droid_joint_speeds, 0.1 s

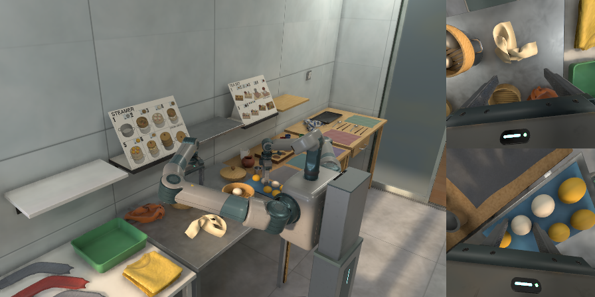R joints 87 64 -90 105 88 -87 -6, 568 -415 20, 0 0 -100, -73 68 0, 69. L joints 108 40 -91 100 -75 97 -118, 595 208 206, 0 0 -100, 0 100 0, 128. Torso joints 595. Base. Camera -549 1257 1126, 61 -68 -40, -74 -67 1

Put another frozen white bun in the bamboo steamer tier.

[0.00, 0.00, 0.00, 0.00, 0.00, 0.00, 0.03, 0.47, 0.00, 0.00, 0.00, 0.00, 0.00, 0.00, 0.00, 0.00, 0.000, 0.000, 0.000, 0.00]
